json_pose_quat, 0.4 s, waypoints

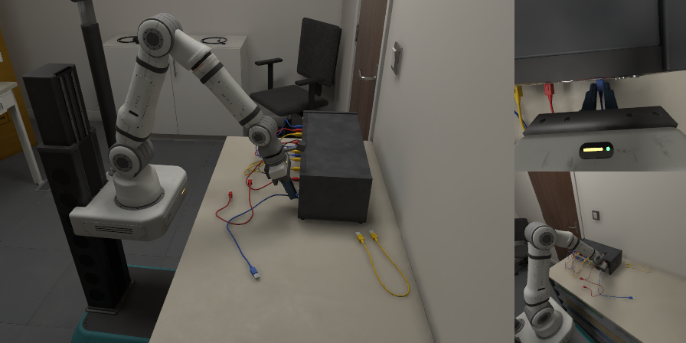R 573 -30 55, 40 1 -92, 3 -100 0, 12. Base. Camera 629 -1067 745, -13 85 -51, 99 15 -1
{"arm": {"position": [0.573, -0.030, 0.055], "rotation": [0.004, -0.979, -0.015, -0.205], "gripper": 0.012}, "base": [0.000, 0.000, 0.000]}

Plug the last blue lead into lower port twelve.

{"arm": {"position": [0.573, -0.029, 0.054], "rotation": [0.003, -0.977, -0.015, -0.211], "gripper": 0.000}}
